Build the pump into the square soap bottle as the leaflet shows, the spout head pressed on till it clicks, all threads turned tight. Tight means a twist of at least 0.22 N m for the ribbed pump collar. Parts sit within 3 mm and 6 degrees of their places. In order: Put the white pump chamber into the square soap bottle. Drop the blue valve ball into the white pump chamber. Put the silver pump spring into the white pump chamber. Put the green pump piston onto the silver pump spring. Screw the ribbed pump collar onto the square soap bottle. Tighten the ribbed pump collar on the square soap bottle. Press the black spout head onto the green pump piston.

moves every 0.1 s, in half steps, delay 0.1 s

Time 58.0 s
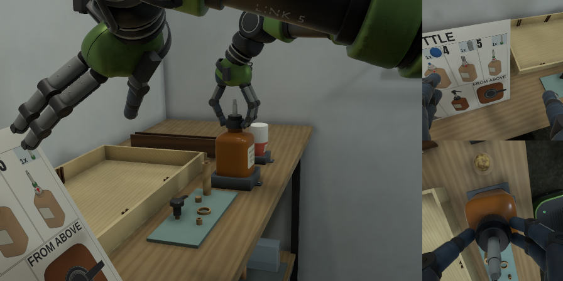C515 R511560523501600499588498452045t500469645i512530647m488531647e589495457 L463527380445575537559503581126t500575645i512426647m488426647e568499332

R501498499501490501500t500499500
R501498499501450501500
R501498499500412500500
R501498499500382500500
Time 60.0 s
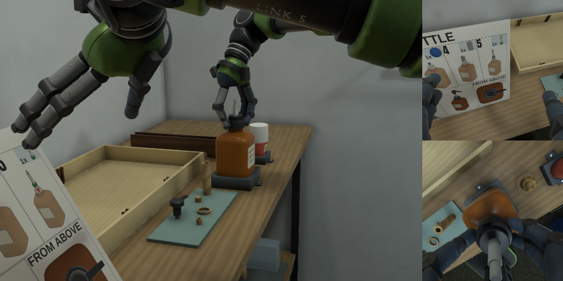C515 R512561523501600500580499560037t500472645i512526646m488527646e580488471 L464526380445575537559503581126t500575645i512426647m488426647e568499332

R500498497501644501500
R500498497501640501500i500493499
R500498500503634503500t500508499m500494499
R500496500504608502500t500504499i500497499m500497499
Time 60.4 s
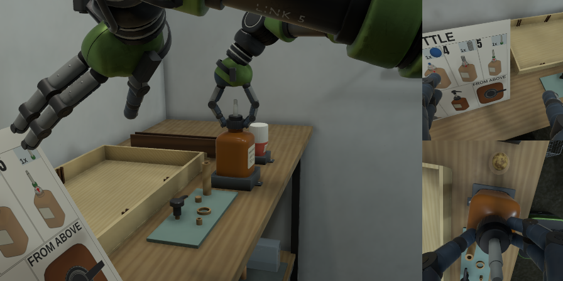C515 R512561523502600499599498483037t500473645i512527646m488527646e588494460 L464526380445575537559503581126t500575645i512426647m488426647e568499332

R500496500504570502500t500500499i500500499m500499500
R500496500504514502500t500499500i500501500m500502500
R500498500501454501500t500497500i500503500m500503500
R501498499500406500500t500497500i500504500m500504500
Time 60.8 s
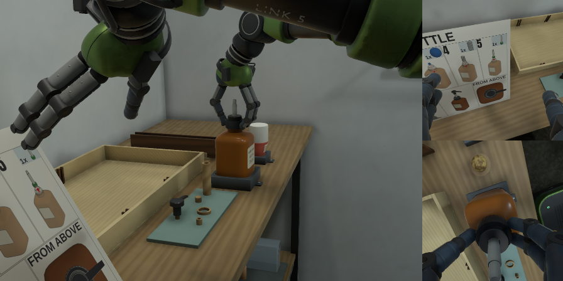C515 R511561523500600500587500450040t500471645i512528646m488529647e590496456 L463527380445575537559503581126t500575645i512426647m488426647e568499332

R501498499500376500500i500503500
R501498499501362501500
R499498499500358503500
R499496499500356503500
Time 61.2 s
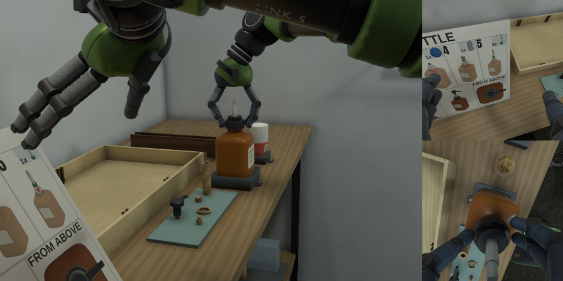C515 R512561523501600501599498516046t500468645i512531646m488532647e587494461 L464526380445575537559503581126t500575645i512426647m488426647e568499332

R500496497499356501500
R502496496497354500500t500499500i500501500
R503496497497354500500
R503496497497368500500t500504501i500496500m500495500
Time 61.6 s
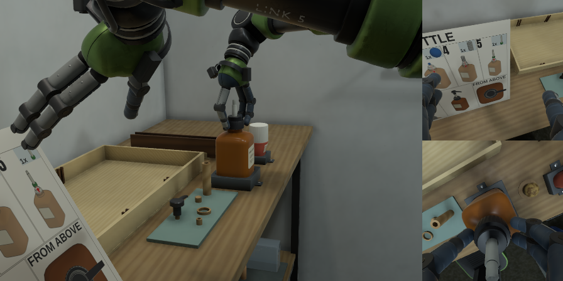C515 R511561523500600501556499583047t500468645i512531646m488532647e579488472 L464526380445575537559503581126t500575645i512426647m488426647e568499332

R502496496497408500500t500504501
R502496496499464499500
R503496497499536499500t500503500
R503498497500592497500t500506498i500496499m500495499
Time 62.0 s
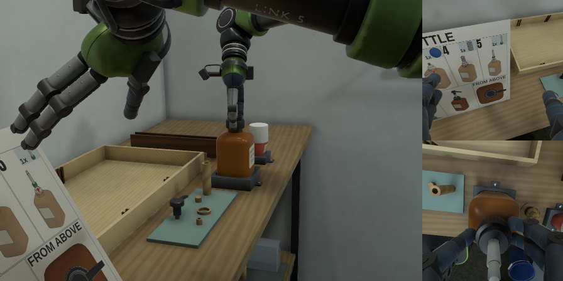C515 R511561523499600500512500599041t500470646i512527646m488529647e571480479 L463527380445575537559503581126t500575645i512426647m488426647e568499332

R504498499499628499500t500510497i500493498m500492498
R503498497500640500500t500509497
R501498499501646501500t500509498i500493499m500491498
R500498497501646501500
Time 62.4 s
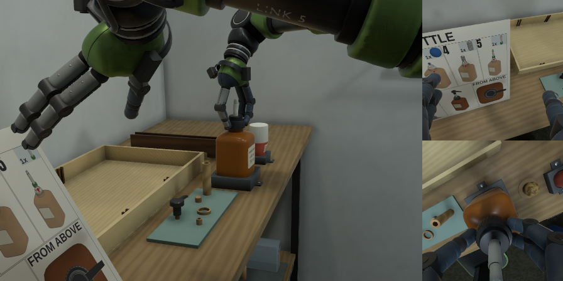C515 R512561523501600500572499570038t500472645i512526646m488528646e579487473 L464526380445575537559503581126t500575645i512426647m488426647e568499332

R500498497501646501500
R500498497501644501500t500508498
R501498499503638503500i500494499
R500498500503628503500t500506499i500495499m500494499
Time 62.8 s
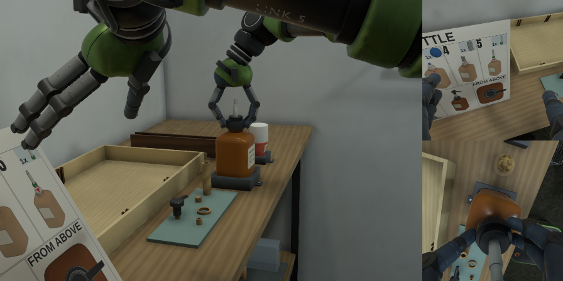C515 R512561523502600499600498495038t500472645i512526646m488528646e587494462 L464526380445575537559503581126t500575645i512426647m488426647e568499332

R499496499503594503500t500502500i500498500m500498500
R499496499503552503500t500499500i500501500m500501500
R499498499503488500500t500498500i500502500m500502500
R501498499503434500500t500497500i500503500m500503500
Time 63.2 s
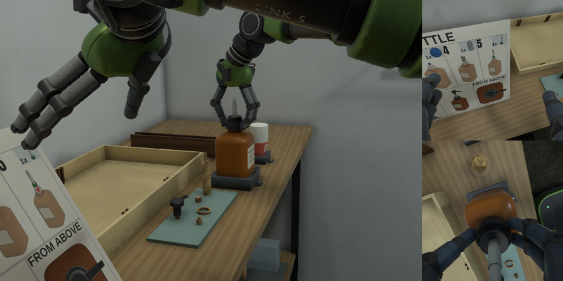C515 R511561523500600499585499448040t500471645i512527647m488529647e590496456 L464526380445575537559503581126t500575645i512426647m488426647e568499332

R501498499500392500500t500497500i500504500m500503500
R501498499500370503500i500503500
R500496500500360503500
R500496500500356503500
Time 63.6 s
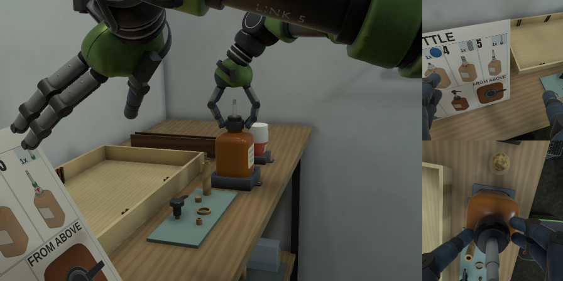C515 R512561523501600500600499503046t500468645i512530647m488532647e588494460 L464526380445575537559503581126t500575645i512426647m488426647e568499332

R499496499499356501500
R500496497499356501500
R500496497497354500500i500501500
R503496497497354500500i500499500m500499500
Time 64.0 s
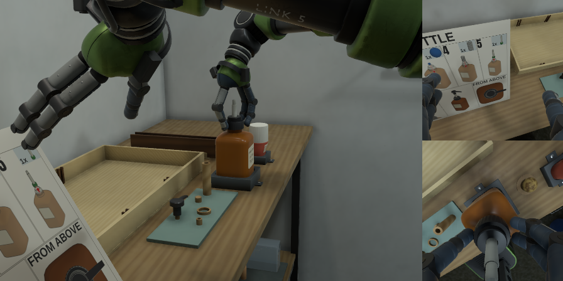C515 R511561523500600501566499575047t500467645i512531647m488532647e581489471 L464526380445575537559503581126t500575645i512426647m488426647e568499332

R503496497497382500500t500501500
R503496495499426499500t500504499i500496499m500496499
R504496496499466499500t500509499i500494499m500493499
R503496497t500511497i500492498m500491498
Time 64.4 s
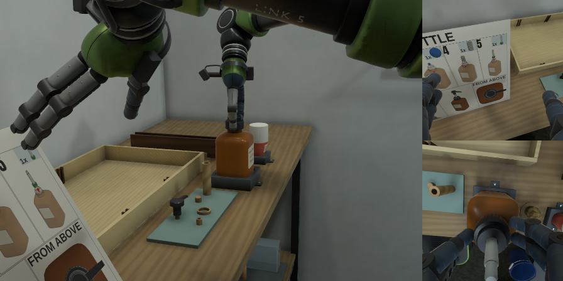C515 R511561523499600500510500600043t500469645i512529646m488530646e571480479 L463527380445575537559503581126t500575645i512426647m488426647e568499332

Rt500510498i500492499m500492499
Rt500509498i500491499m500491499
Rm500491498
Rt500509498
Ri500493498m500492498
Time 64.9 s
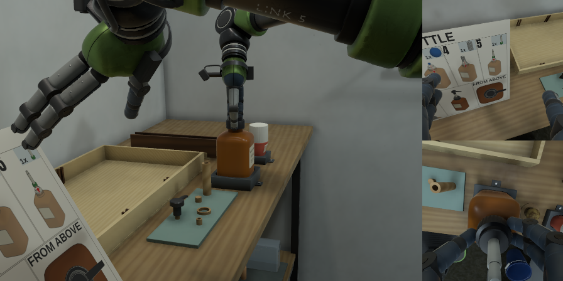C515 R512561523500600500507500600038t500472645i512526646m488527646e570479480 L464526380445575537559503581126t500575645i512426647m488426647e568499332

hold
R503496497
R504496496t500508499i500494499m500493499
hold
R502496496t500509498
Rt500508498
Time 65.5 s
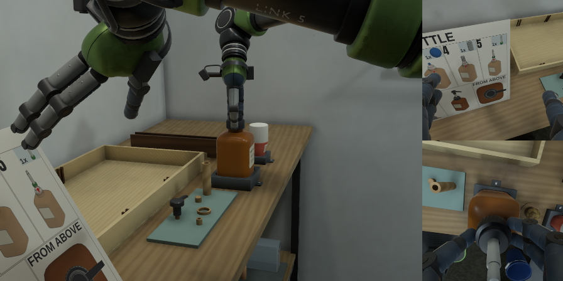C515 R512561523500600500507500600038t500472645i512526646m488527647e570479480 L464526380445575537559503581126t500575645i512426647m488426647e568499332

Rt500507498m500494498
Rt500506499i500495499
R503496497500510500500t500505499i500496499m500495499
R501496499500550500500
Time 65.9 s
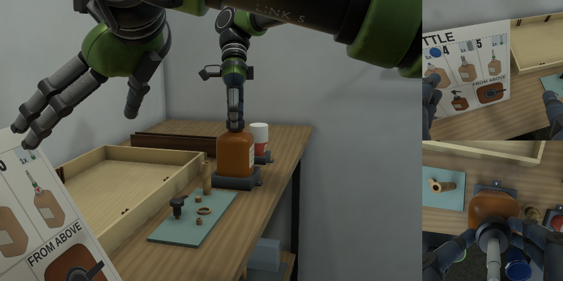C515 R512561523500600500507500600038t500472645i512526646m488528646e570479480 L464527380445575537559503581126t500575645i512426647m488426647e568499332

R501498499500594500500
R503498497500626500500
R503498497500640500500
R503496497501644501500
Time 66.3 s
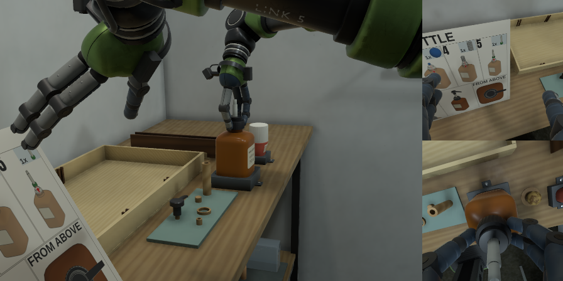C515 R511561523501600500555499584038t500472645i512526646m488528647e576484476 L464526380445575537559503581126t500575645i512426647m488426647e568499332

R503498497501646501500
R501498499501646501500
R501498499501644501500
R501498499503638503500
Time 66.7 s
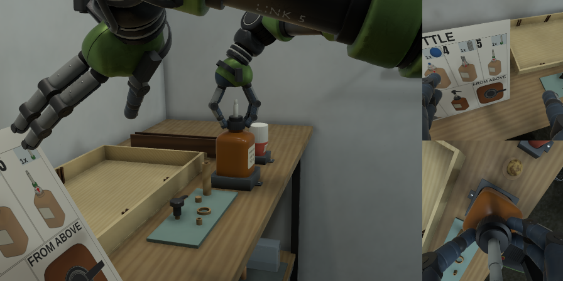C515 R512561523502600499599498517038t500472645i512526646m488528647e585492464 L464526380445575537559503581126t500575645i512426647m488426647e568499332

R501498499503630503500t500505499m500496499
R499496499503598503500t500502500i500499500m500498500
Rt500499500i500501500m500501500
R500496500503494500500t500498500i500502500m500502500
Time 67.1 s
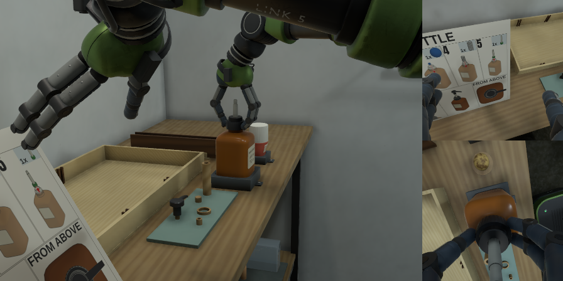C515 R512561523500600499587499451039t500471645i512527647m488528647e590496456 L464526380445575537559503581126t500575645i512426647m488426647e568499332

R501498499501438499500t500497500i500503500m500503500
R503498497501394499500t500497500i500504500m500504500
R501498499500372500500t500497500i500503500m500503500
R499498499500360503500
